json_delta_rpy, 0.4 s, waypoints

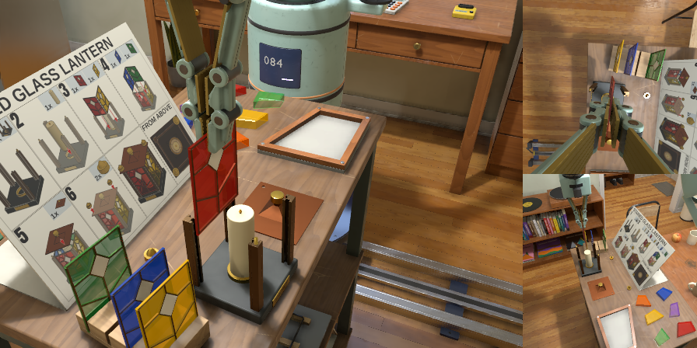R 942 255 1160, 1 -1 -100, -9 -100 1, 3. Camera 1380 516 1472, -73 -34 -60, -41 91 -1

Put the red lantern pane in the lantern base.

{"arm": {"position": {"x": -45.5, "y": 51.7, "z": -14.0}, "rotation": {"roll": 0.3, "pitch": 0.6, "yaw": 1.7}, "grip": 0.00}}
